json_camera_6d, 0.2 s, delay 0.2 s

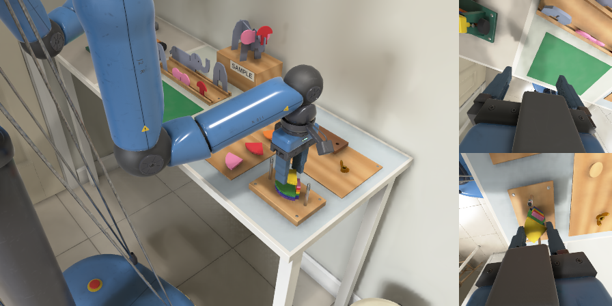R 135 42 929, -2 76 65, 75 -42 51, 44. L -318 -344 1279, -1 76 65, 81 39 -44, 94. Base. Camera 709, 1 -76 -65
{"right": {"position": [0.135, 0.042, 0.929], "rotation": [-0.661, -0.494, 0.564, 0.750, -0.417, 0.513], "gripper": 0.044}, "left": {"position": [-0.318, -0.344, 1.279], "rotation": [0.585, -0.518, 0.624, 0.811, 0.388, -0.439], "gripper": 0.094}, "base": [0.000, 0.000, 0.000]}

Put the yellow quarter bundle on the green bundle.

{"right": {"position": [0.135, 0.045, 0.933], "rotation": [-0.655, -0.496, 0.570, 0.755, -0.414, 0.508], "gripper": 0.041}, "left": {"position": [-0.318, -0.345, 1.279], "rotation": [0.585, -0.518, 0.624, 0.811, 0.388, -0.439], "gripper": 0.094}, "base": [0.000, 0.000, 0.000]}
